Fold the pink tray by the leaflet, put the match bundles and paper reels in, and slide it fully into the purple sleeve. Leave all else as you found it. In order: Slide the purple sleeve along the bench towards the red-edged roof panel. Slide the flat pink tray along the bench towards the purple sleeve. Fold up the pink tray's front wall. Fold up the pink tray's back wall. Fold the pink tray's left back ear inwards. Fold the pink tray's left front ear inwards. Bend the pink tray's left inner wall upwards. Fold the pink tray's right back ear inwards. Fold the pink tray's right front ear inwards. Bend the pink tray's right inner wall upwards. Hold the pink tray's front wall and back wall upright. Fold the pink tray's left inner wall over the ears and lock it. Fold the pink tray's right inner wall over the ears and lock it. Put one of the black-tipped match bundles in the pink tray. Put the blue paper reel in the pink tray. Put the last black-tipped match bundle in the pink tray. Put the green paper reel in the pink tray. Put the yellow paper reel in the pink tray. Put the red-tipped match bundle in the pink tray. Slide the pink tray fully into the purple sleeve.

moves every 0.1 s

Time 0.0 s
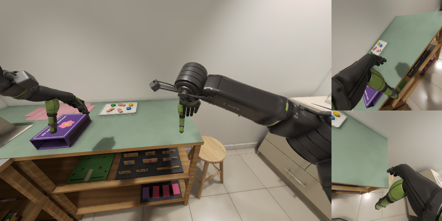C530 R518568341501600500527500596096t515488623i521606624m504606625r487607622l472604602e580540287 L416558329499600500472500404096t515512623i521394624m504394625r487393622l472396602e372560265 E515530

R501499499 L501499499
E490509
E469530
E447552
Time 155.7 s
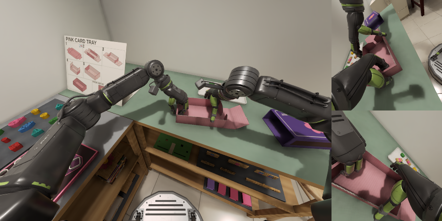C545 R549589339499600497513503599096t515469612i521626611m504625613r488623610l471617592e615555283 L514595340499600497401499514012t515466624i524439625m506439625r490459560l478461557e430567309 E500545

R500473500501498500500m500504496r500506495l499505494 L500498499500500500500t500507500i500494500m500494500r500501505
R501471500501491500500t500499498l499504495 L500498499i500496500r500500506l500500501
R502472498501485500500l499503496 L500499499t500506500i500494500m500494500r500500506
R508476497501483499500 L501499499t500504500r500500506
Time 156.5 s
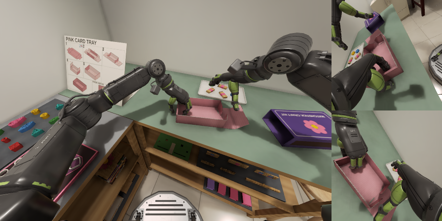C545 R558571337500600498475502597096t515464606i521630607m504630608r487631605l469625583e622551272 L515595340499600497401500514040t515481624i524425625m506425625r490460569l479461560e431566310 E500545

R528496492501482500500 L503501498t500506500i500494500m500494500
R528497493501483499500 L503500498i500496500r500499499
R524497493501485499500 L503498499t500505500i500495500m500495500r500500496
R513498496 L503499499i500497500r500500496
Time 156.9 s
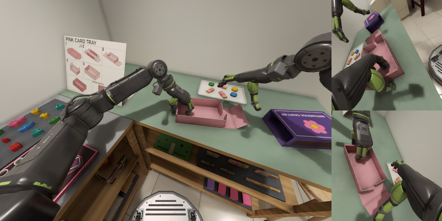C545 R570570334500600499451501587096t515464606i521630607m504630608r487631605l469625583e627552261 L517595339499600497401499514052t515487624i524420625m506419625r490460569l479461560e432566310 E500545

R503498498500498500500 L503500499r500500498
L502503499r500500499
L501504499
L501506499
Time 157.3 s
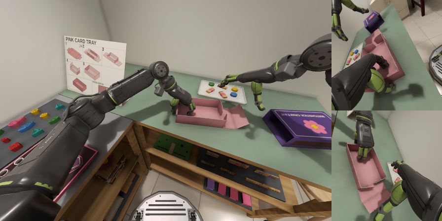C545 R571570333500600499449501586096t515464606i521630607m504630608r487631605l469625583e628552260 L518596339499600497401499514056t515489624i524418625m506418625r490460567l479461560e433567310 E500545

L501506499
L500506499
R499499500 L499507499
hold
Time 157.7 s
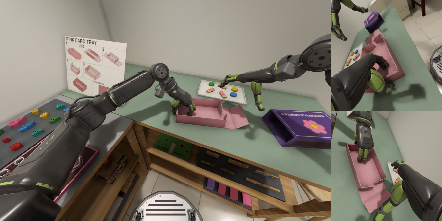C545 R571570334500600499449501586096t515464606i521630607m504630608r487631605l469625583e628553261 L519597339500600498401501514055t515489624i524419625m506420624r490460566l479461560e434568310 E500545

Lm500497501
Lm501497502
Lm501496502
hold
Li500498500m500495502
R499499498
Lm500494502
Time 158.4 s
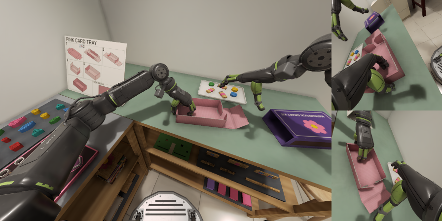C545 R571570334500600499449501586096t515464606i521630607m504630608r487631605l469625583e628553261 L519597339501600498401501514054t515489624i524419625m506420624r490460566l479461560e433568310 E500545

R500499499 Li500498501m500494503
Lm500493503
Li500497501
Li500497500
Rt500501501i500498502 Lm501492502
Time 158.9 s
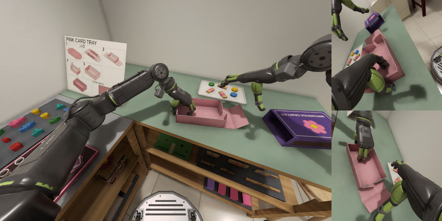C545 R571570333500600499449501586096t515464606i521630607m504630608r487631605l469625583e628553260 L519597340501600498401501514055t515489624i524417626m506419625r490460566l479461560e433568310 E500545

Rt500506506i501492508m501496504r500487506l500497504
Rt500514513i502484514m502489510r500446508l501476518
Rt501519514i502482514m502481515r501417482l506435516 Lm500491502
Rt502518510i501483510m502485511r502429457l509420484 Li500500499
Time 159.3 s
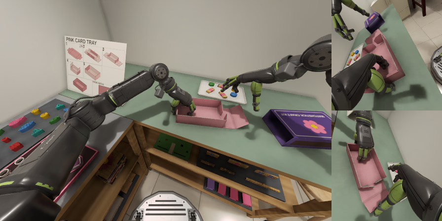C545 R571570333500600499449501586096t515476618i523617619m506620618r488576611l471596603e628553260 L519597340501600498401501514056t515489624i524416626m507420625r490460566l479461560e433568310 E500545

Rt500512505m501486507r502464459l508442460 Li500501499m500490502
Ri500495502m500493503r501492479l503478463 Lm500490503
Rl501498482 Li500501500m500489503
Rr500500498
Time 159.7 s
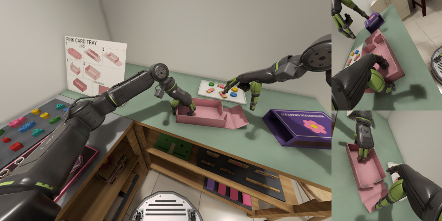C545 R571570333500600499449501586096t515488623i523606624m506607625r490540570l478539562e628553260 L519597340501600498401501514056t515489624i524417625m506419625r490460566l479461560e433568310 E500545

Rr500500498
Rr500500498l500500498 Lm500488503
Rr500500498
Rr500500498
R499499500
L499507499m500487502
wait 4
Lm500487502
hold
hold
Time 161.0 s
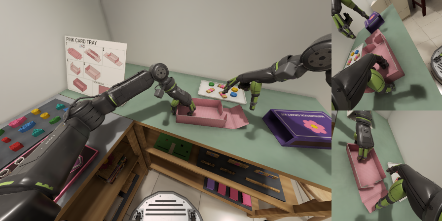C545 R571570333500600499449501586096t515488623i523606624m506607625r490540567l478539559e628553261 L519597340501600498401501514056t515489624i524417625m506418625r490460566l479461560e433568310 E500545

R500499500500498500500t500502501i500498501m500497500
R503499500500493500500 Lm501486502
R506499501501487501500t500504501i500495501m500495500
R508500501501484501500i500496501m500498500r500500499
